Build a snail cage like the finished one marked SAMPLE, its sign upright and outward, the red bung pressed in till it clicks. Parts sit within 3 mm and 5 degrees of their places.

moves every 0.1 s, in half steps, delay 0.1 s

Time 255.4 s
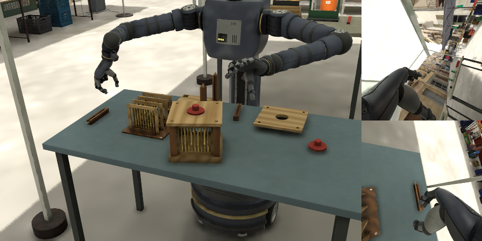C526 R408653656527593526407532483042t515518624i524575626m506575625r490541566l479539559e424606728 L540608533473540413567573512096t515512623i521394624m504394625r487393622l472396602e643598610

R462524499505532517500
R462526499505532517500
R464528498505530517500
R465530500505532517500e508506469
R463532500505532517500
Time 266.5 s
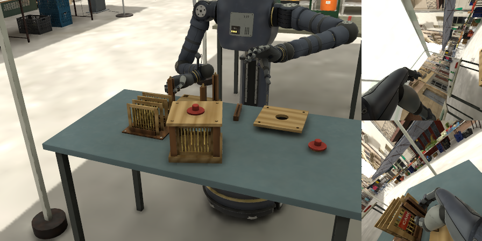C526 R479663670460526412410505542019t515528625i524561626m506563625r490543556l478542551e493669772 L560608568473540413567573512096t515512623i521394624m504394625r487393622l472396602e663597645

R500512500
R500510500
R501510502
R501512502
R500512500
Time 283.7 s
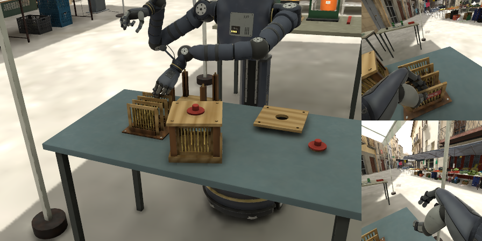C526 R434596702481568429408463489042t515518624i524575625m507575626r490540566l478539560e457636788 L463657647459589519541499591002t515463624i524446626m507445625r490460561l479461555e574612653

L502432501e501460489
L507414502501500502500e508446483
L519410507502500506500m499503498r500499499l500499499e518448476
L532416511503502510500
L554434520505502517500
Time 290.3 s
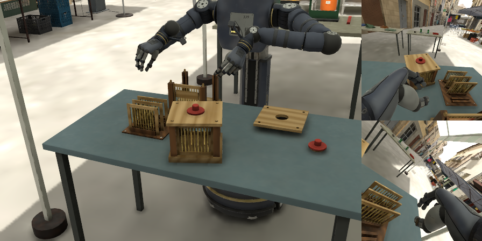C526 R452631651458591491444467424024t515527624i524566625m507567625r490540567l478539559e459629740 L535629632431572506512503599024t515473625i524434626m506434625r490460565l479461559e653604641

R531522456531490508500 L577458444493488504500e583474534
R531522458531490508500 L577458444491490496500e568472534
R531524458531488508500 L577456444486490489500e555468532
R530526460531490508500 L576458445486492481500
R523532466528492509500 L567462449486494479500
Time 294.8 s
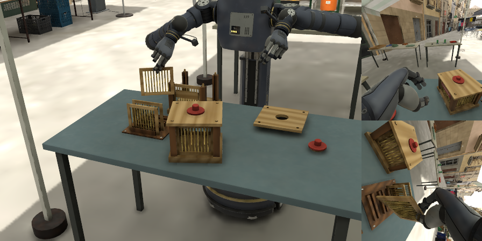C526 R466627647441581496506500400002t515536624i524552626m506554625r490542558l478541553e456619737 L570611606445581483500521598024t515473625i524434626m506434625r490460566l479461559e676594653

R520480534502464499500
R520480534502464499500
R521478536500464500500
R521478538500464500500
R522476541502466499500
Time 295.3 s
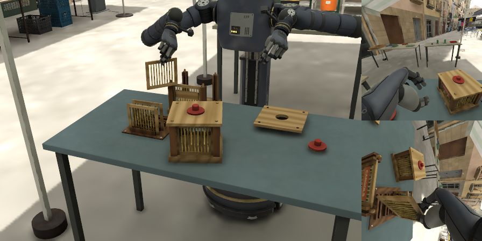C526 R472621656445580476540500408002t515536624i524552626m506554625r490542558l478541553e450617749 L570611606445581483500521598024t515473625i524434626m506434625r490460566l479461559e676594653

R525474545502466499500
R529472548502464499500i498495498m500498500
R528472552502464499500
R526476555502464499500
R525480557501464498500
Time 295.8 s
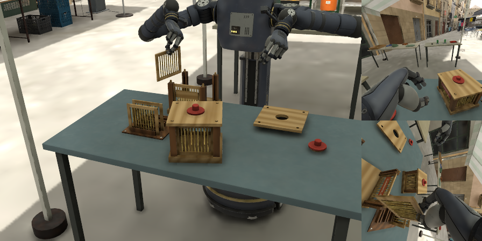C526 R480614669456580460568501427002t514536624i523551626m506554626r490542558l478541553e446614762 L570611607445581483500521598024t515473625i524434626m506434625r490460566l479461559e676594653

R523486558501464498500
R523490558499466498500
R519500553501470498500
R515510544502474499500
R508522527502482499500
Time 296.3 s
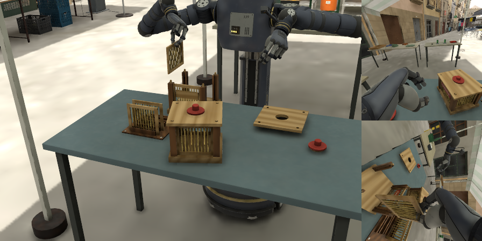C526 R487611684471581449588501452002t514536624i523551626m506554626r490542558l478541553e445612777 L570611607445581483500521598024t515473625i524434626m506434625r490460566l479461559e676594653

R503530512
R501524504499498498500
R500512500
R500504500
R500502500
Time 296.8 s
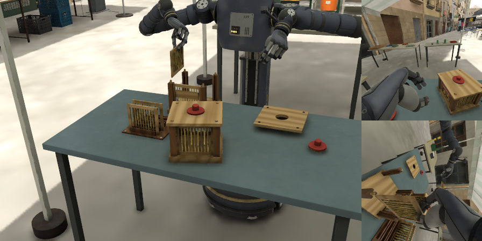C526 R488617686475581447591500458002t514536624i523551626m506554626r490542558l478541553e446613782 L570611607445581483500521598024t515473625i524434626m506434625r490460566l479461559e676594653

hold
hold
R502504499497502503500
R504508499495504504500
R506506500494504502500
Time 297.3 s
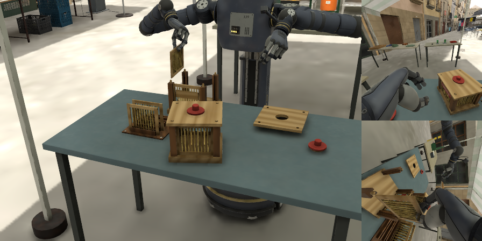C526 R488618686473580446590501457002t514536624i523551626m506554626r490542558l478541553e446613783 L570611607445581483500521598024t515473625i524434626m506434625r490460566l479461559e676594653

R504504501494504502500
hold
hold
R500500500
hold
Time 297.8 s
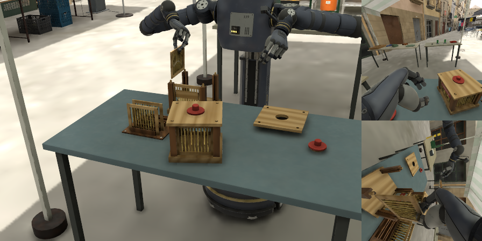C526 R489618686472578444589500455002t514536624i523551626m506554626r490542558l478541553e446613784 L570611607445581483500521598024t515473625i524434626m506434625r490460566l479461559e676594653

R500502500
R500508500498500501500
R500514500
R501518502499500502500
R501518502
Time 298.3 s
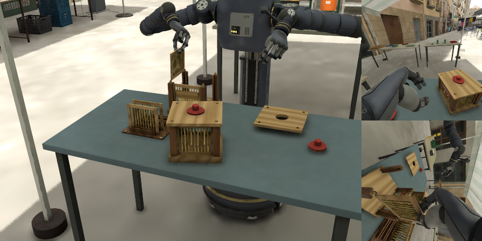C526 R489621686471577443589501455002t514536624i523551626m506554626r490542558l478541553e446614786 L570611607445581483500521598024t515473625i524434626m506434625r490460566l479461559e676594653

R500516500
R500512500
R500508500
R500502500
hold
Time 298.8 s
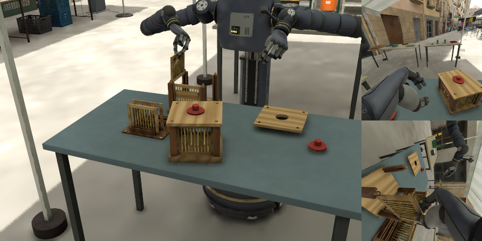C526 R489624686471577443589501455002t514536624i523551626m506554626r490542558l478541553e447614787 L570611607445581483500521598024t515473625i524434626m506434625r490460566l479461559e676594653

hold
R498514501499500496500
R494530502498500494500t501506498i499495498m500497498
R495548504498500494500
R497560503
R498566501
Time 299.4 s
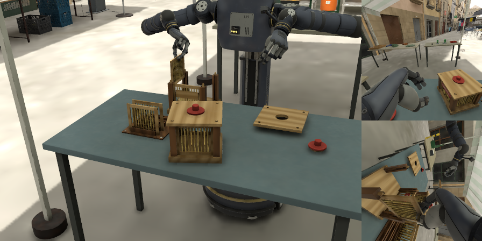C526 R488632686473577443589497455002t514536624i524551626m506554625r490542558l478541553e448615793 L570611607445581483500521598024t515473625i524434626m506434625r490460566l479461559e676594653

R500566500
R500564500
R500558500
R500550500
R500538500
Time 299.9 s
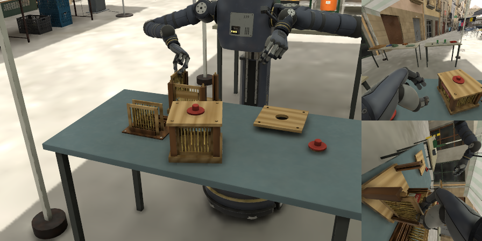C526 R488650686474577443589497455002t514536624i524551626m506554625r490542558l478541553e451619797 L570611607445581483500521598024t515473625i524434626m506434625r490460566l479461559e676594653

R502526501
R501516502
R500508500
hold
R500500500
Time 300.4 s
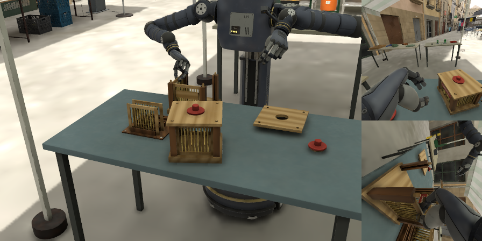C526 R488655686474577442589497455002t514536624i524551626m506554625r490542558l478541553e451620797 L570611607445581483500521598024t515473625i524434626m506434625r490460566l479461559e676594653

hold
Rt501505499i499497499m500499500 L496502501498500501500
R500498500t500502500i500499500 L480506504495500506500
R500496500t500499500i500501500m500501500 L457512508493504512500
Rt500498500i500502500m500502500 L431520512489508520500e469518478
Rt500497500i500503500m500503500 L413526515484508523500e456526469
